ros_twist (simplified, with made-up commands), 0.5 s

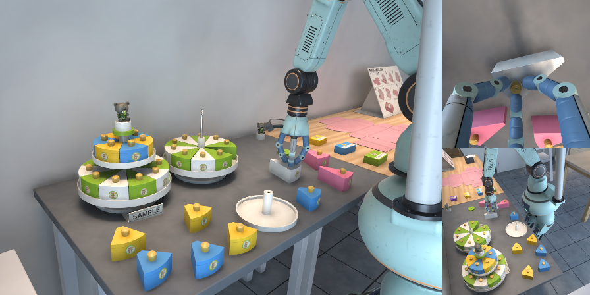R 335 -28 62, -1 0 -100, 57 -83 -1, 22, tips 0 -19 146, 16 10 146, -16 9 146. Base. Camera -232 819 455, 68 -65 -34, -67 -74 5

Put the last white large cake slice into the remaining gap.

twist: {linear: {x: 0.000, y: 0.001, z: -0.001}, angular: {x: 0.00, y: 0.00, z: 0.00}}
gripper: {position: 0.012}
thumb: {thumb_x: 0.000, thumb_y: 0.007, thumb_z: 0.002}
index: {index_x: -0.007, index_y: -0.003, index_z: 0.003}
middle: {middle_x: 0.002, middle_y: -0.001, middle_z: 0.002}
cmd_vel: {linear: {x: 0.000, y: 0.000}, angular: {z: 0.000}}
